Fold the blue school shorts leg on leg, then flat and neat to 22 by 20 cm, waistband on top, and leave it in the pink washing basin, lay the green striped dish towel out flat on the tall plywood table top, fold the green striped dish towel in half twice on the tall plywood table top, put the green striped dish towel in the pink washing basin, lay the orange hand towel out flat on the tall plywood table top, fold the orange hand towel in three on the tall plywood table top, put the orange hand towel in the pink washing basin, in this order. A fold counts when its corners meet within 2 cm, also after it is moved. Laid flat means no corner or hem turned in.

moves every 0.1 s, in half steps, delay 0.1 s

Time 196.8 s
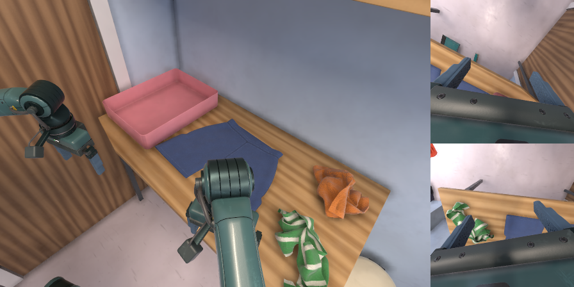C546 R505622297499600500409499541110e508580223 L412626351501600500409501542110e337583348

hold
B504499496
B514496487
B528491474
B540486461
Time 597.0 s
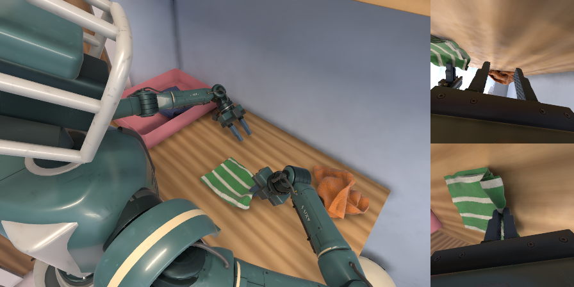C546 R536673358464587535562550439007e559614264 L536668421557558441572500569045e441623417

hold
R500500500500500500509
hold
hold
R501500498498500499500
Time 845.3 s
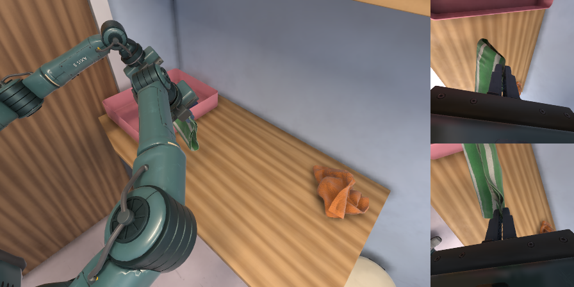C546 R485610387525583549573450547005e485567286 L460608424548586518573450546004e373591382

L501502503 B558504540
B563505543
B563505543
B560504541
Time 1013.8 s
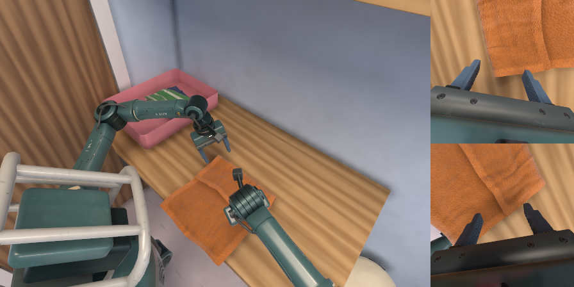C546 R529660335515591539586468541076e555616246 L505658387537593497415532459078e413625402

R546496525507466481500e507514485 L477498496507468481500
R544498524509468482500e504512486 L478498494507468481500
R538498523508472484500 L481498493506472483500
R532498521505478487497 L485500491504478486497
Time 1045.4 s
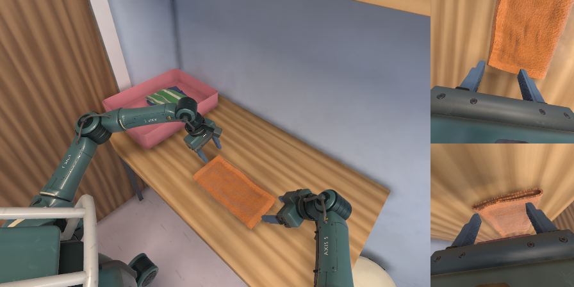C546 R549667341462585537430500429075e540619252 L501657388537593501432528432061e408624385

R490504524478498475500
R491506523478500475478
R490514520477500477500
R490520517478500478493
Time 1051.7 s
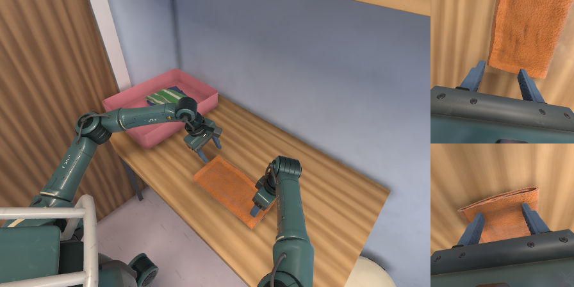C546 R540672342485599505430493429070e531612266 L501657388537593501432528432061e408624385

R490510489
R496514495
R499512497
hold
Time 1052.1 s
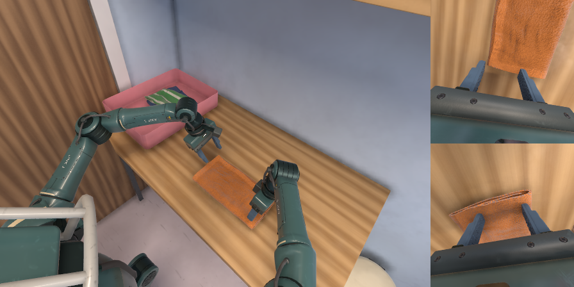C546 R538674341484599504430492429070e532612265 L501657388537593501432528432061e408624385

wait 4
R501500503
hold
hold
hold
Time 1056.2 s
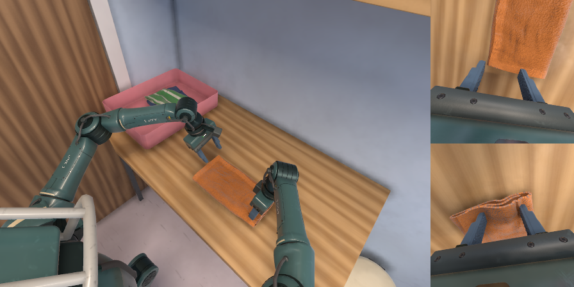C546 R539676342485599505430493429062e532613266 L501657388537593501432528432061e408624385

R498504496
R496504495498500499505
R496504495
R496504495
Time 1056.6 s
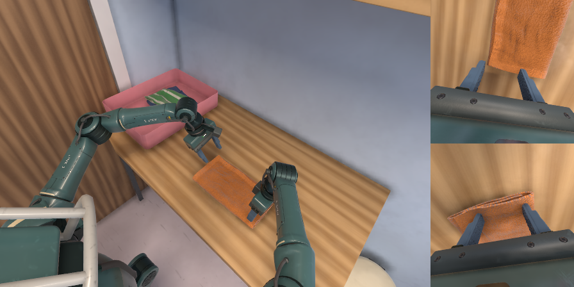C546 R539676342486599505430493429071e532613265 L501657388537593501432528432061e408624385

R498504496499500502500
hold
hold
R500496500499500502497
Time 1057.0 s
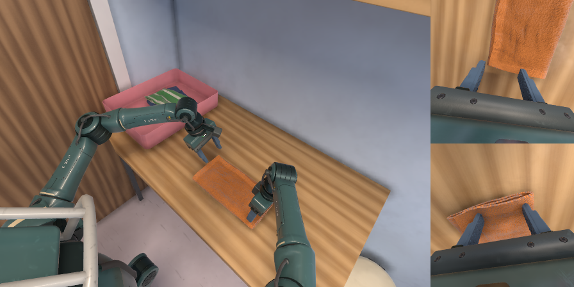C546 R538676341486599505430493429071e532613265 L501657388537593501432528432061e408624385

R500492500499500502504
R500486500499500502508
R500482500499498502490
R502484504500498500490
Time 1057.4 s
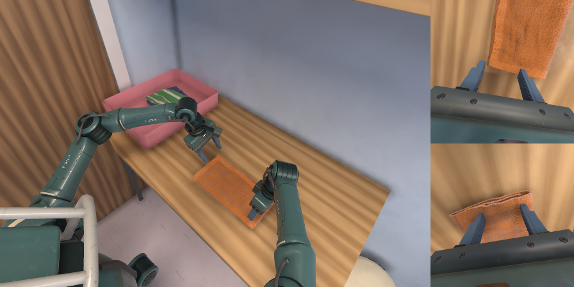C546 R538673341484599504430492429065e532612265 L501657388537593501432528432061e408624385

R508490507500500496483
R513494513
R519496516503500495473
R521498520503500495500
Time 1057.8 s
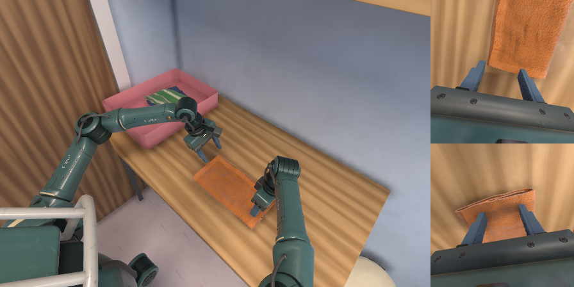C546 R541672344487599505430495428051e531612267 L501657388537593501432528432061e408624385

R523498521503500495477
R521500520500500496500
R519502516501500494492
R513506513
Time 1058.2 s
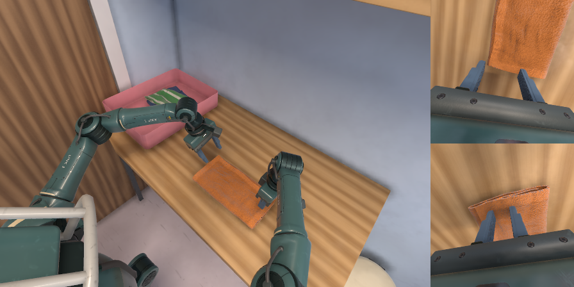C546 R545671347491599506430498428025e529614272 L501657388537593501432528432061e408624385

R508512510
R506514506
R503514502
R502508501
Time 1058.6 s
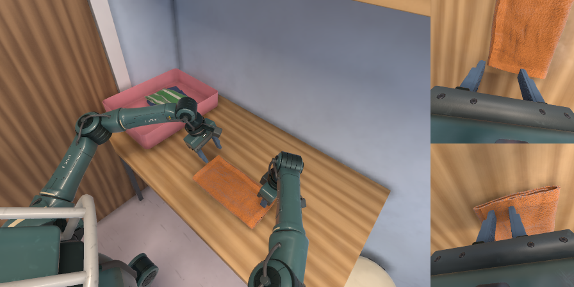C546 R547674349492599506430499428025e529616273 L501657388537593501432528432061e408624385

hold
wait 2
R500502500
R500506500
R500510500
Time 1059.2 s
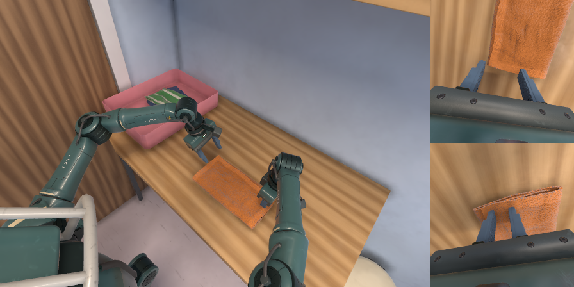C546 R547675349492599507430499428025e529616273 L501657388537593501432528432061e408624385

R500510500501500498500
R500510500
R502510501
R500500500
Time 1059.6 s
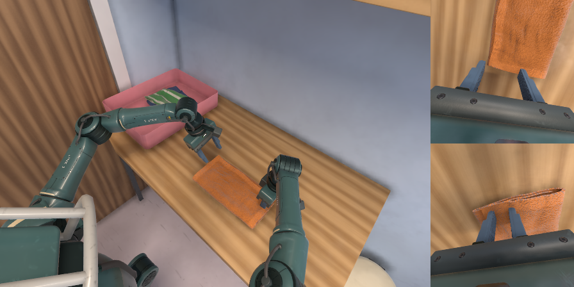C546 R547676349493599507430500428025e530617273 L501657388537593501432528432061e408624385

R500496500
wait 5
R500502500
R500504500
hold
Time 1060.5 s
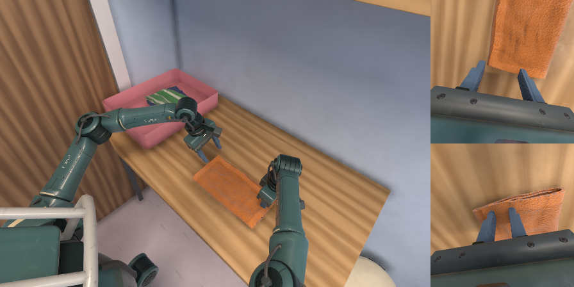C546 R547676349493599507430500428025e530616273 L501657388537593501432528432061e408624385

R500504500500500500493
R500504500
hold
hold
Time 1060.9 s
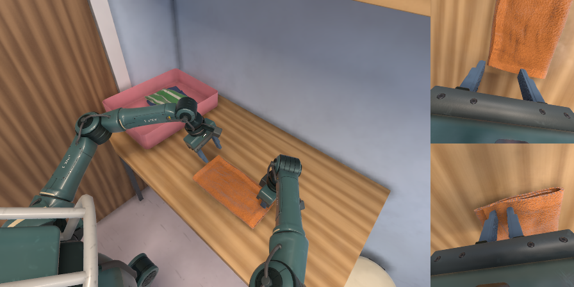C546 R547676349493599507430500428018e530616273 L501657388537593501432528432061e408624385

R500504500500500500497
hold
hold
hold
R502504501500500500495
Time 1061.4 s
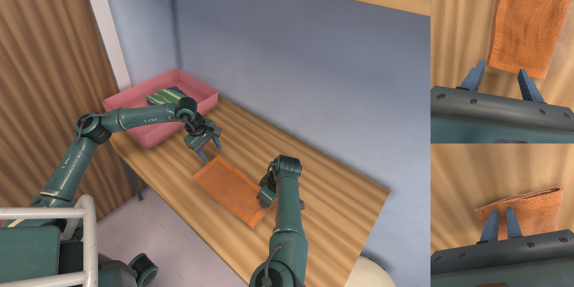C546 R547676349493599507430500428016e530616273 L501657388537593501432528432061e408624385

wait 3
R500502500
hold
R500504500
hold
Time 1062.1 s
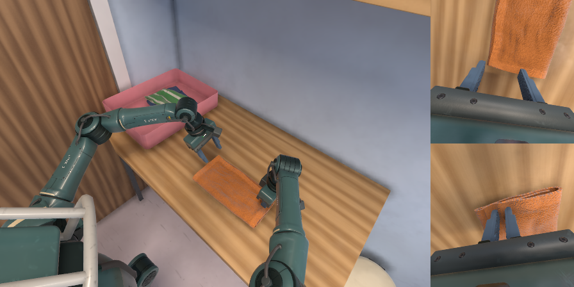C546 R547676349493599507430500428012e530616273 L501657388537593501432528432061e408624385

hold
R502504501500500500504
hold
R500504500500500500505
hold
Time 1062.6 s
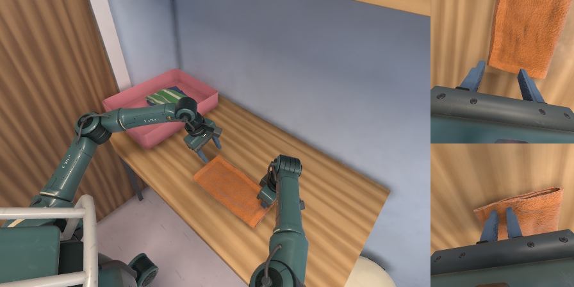C546 R547676349493599507430500428020e530617273 L501657388537593501432528432061e408624385

R500504500500500500504
hold
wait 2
R500498500
R500496500
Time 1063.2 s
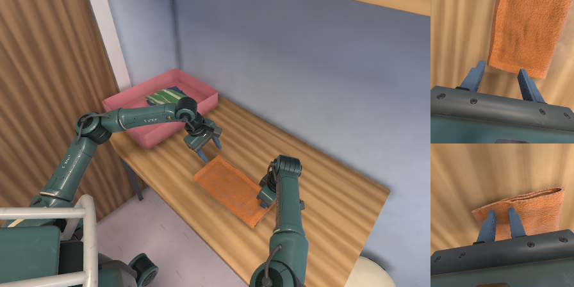C546 R547676349493599507430500428023e530616273 L501657388537593501432528432061e408624385

R500496500499500502500
R500494500499500502506
R500494500
R498494499500500500511
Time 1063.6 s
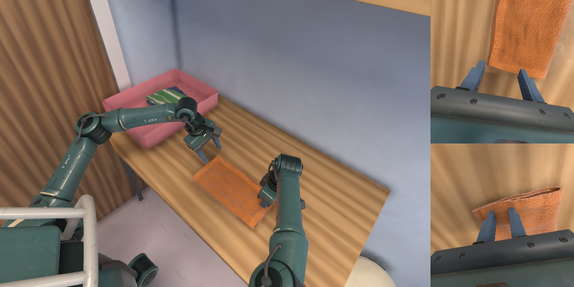C546 R547675349492599507430499428030e529616273 L501657388537593501432528432061e408624385

R497496498
R496496495
hold
hold
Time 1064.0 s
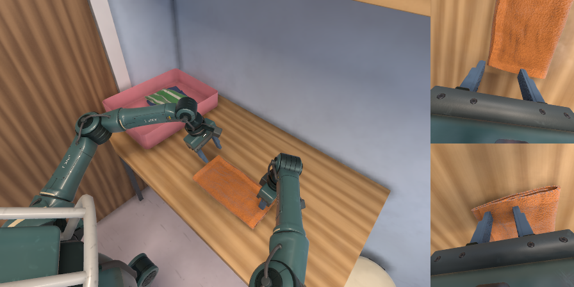C546 R546674348492599507430499428038e530616272 L501657388537593501432528432061e408624385

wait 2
R500504500
R500508500
R500512500
R500512500501502498500
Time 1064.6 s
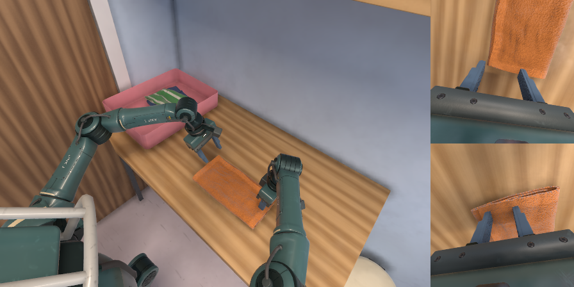C546 R546675348492599507430499428038e530616272 L501657388537593501432528432061e408624385

R500510500
R500500500500500500500
hold
hold
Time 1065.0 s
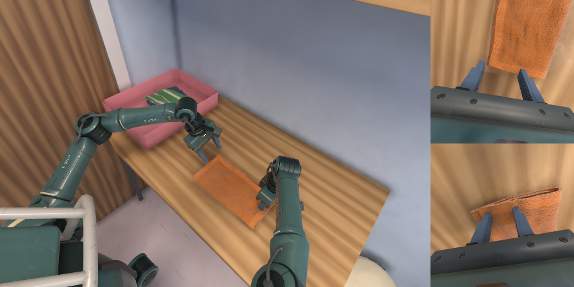C546 R546676348493599507430500429038e530616272 L501657388537593501432528432061e408624385

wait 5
R500504500
hold
R500504500500500500492
hold
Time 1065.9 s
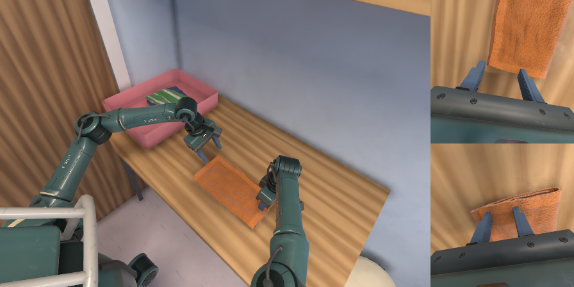C546 R546676348493599507430500429038e530616272 L501657388537593501432528432061e408624385

R500504500
hold
R500504500500500500496
R500506500
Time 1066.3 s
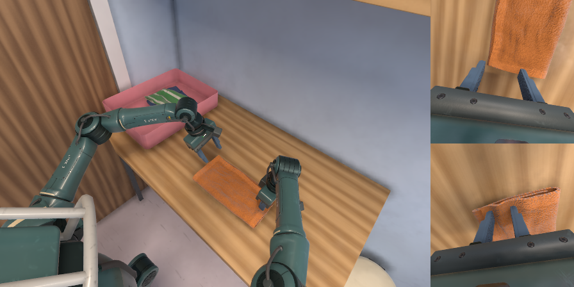C546 R546676348493599507430500429028e530616272 L501657388537593501432528432061e408624385

R500504500500500500494
R500504500
R500506500500500500494
hold
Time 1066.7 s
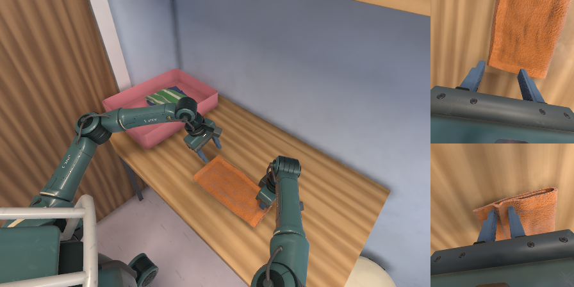C546 R546676348493599507430500429018e530616272 L501657388537593501432528432061e408624385

R500504500500500500495
hold
R500506500
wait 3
R500504500499500502496
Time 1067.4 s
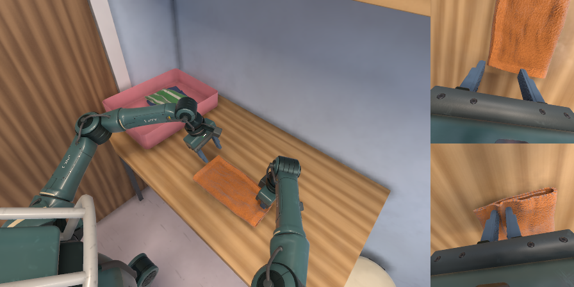C546 R546676348493599508430500429014e530616272 L501657388537593501432528432061e408624385

R500504500499500502505
R500506500
R500506500500500500509
R500506500500500500492
R500504500
hold
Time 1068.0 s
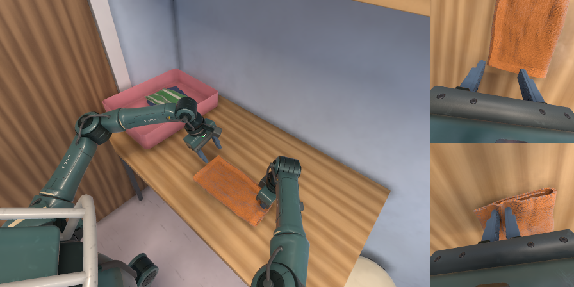C546 R546676348492599507430500429010e530616272 L501657388537593501432528432061e408624385

R500504500500500500497
hold
R500502500
R501500498500500500507
hold
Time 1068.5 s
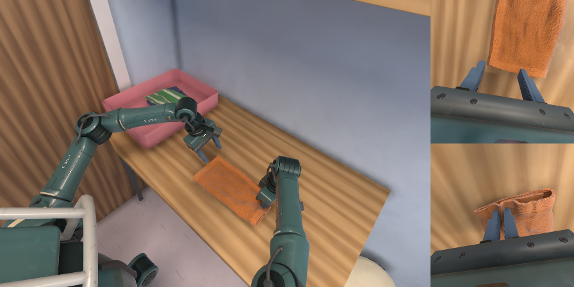C546 R546676348492599508430500429010e530616271 L501657388537593501432528432061e408624385

R500500500500500500505
hold
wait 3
R501496498
R499490497
